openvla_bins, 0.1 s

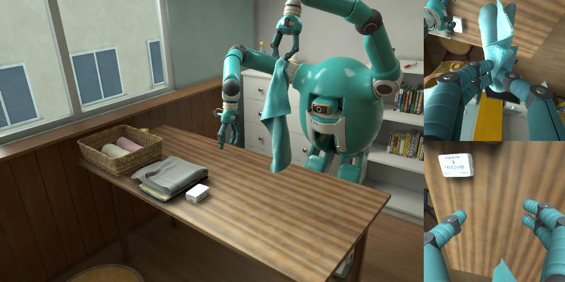R 68 10 1442, -5 96 28, 60 -20 78, 77, tips 0 -47 145, 12 46 147, -12 46 147. L 252 -296 1228, -20 97 12, 85 23 -47, 2, tips 0 10 146, 12 -9 147, -12 -9 147. Base. Camera 1557, -6 -91 -40

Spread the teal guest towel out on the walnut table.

128 128 128 128 128 128 156 128 128 128 128 128 128 128 128 128 128 128 128 128 128 128 0 128 128 128 128 128 128 128 128 128 129 133 128
